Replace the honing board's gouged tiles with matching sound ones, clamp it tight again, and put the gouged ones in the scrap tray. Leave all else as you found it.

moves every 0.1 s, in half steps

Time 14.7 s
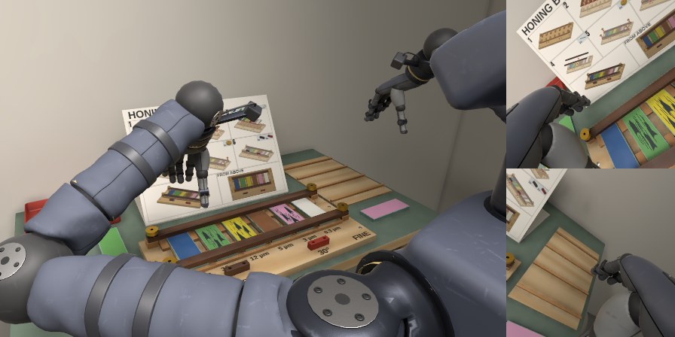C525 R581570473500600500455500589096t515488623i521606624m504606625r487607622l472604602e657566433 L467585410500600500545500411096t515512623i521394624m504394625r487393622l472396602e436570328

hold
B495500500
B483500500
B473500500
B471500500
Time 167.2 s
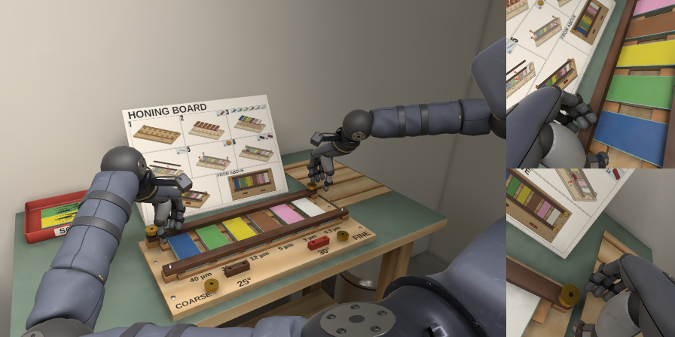C525 R544614476500600500458500591040t516519624i521574625m504574625r487574622l472577610e631553430 L452614415500600500474500403040t515481624i521426625m504426625r487425622l473423610e443592318

R498500501 L500500503
R476500515 L489500527
R448500523 L474500550
R431502505 L452502548
R429502478e436496499 L434502527
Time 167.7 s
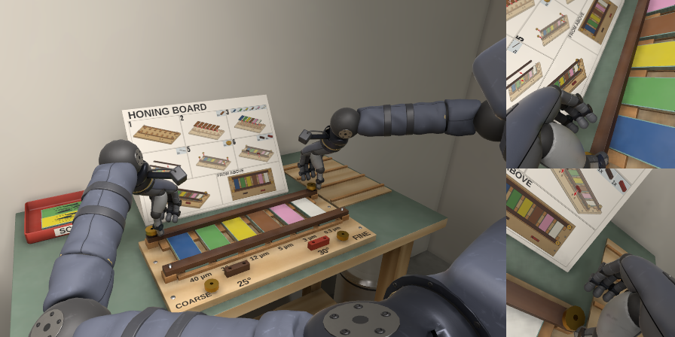C525 R537614479501600500458500591045t511514624i521574625m504574625r487574622l472577610e622554431 L448614422500600500474500403040t515481624i521426625m504426625r487425622l473423610e445591326

R443500448t509508501e458488496 L430500494
R463500437t514514501e483484496 L429502465t490497500
R506504445t504506500 L454504445t483496500
R547502463t500501500 L508502441t491496499
R577498495 L554496452t498499500
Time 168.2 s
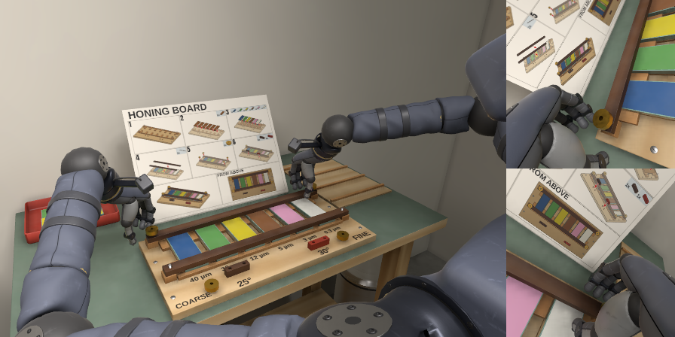C525 R530615466501600500457500590038t517521624i521574625m504574625r488575622l472577610e622551431 L435615415500600500474500403040t516481624i521425625m504426625r487425622l473423610e442591318

R580498524 L581494471i501504500
R568500547t499499500r499490499e543504498 L584496500i502515500m500501500
R540500557m499491498r500497500 L569496523i501509499m502511498
R491498552i499494499m500498499r500499500 L531496547i500502500r502505499
R448502538i500499500r500501500 L485502560i500499500m500501500
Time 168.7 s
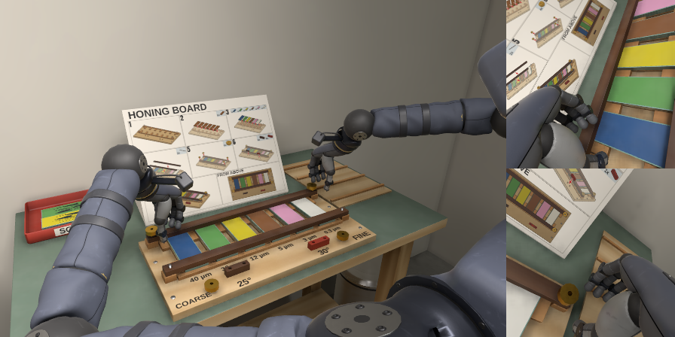C525 R544614476500600500458500591039t515520624i521574626m504574625r487574622l472577610e629553431 L452613415499600500474500403039t514480625i521428625m504426625r487425622l473423610e443593321

R426504508m500501500 L447506549
R428500477 L430502525
R445498447t511508501e458490496 L431498493i500499500r500499500
R463498437t515514501e484480493 L431500464t490499500e487488469
R505502446t505506500 L454502445t483497500
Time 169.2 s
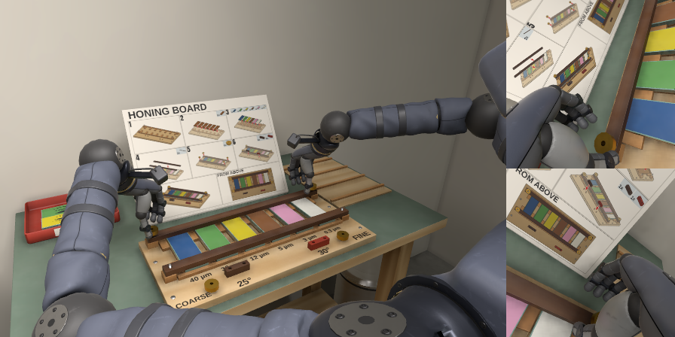C525 R529614470500600500457500590040t516519625i521574626m504574625r487575622l472577610e617552430 L437614420500600500475500403043t521483625i521426625m504426625r488425621l473423610e444590325

R544502463t500501500 L505502441t491497499
R577498495t498498500 L555496454t497499499
R583498524 L583494475t500500499i501504500
R568500547r500490499e543504498 L587496500t502500500i503515499
R539500556m499491499r500497500 L571496522i501510499m502510498
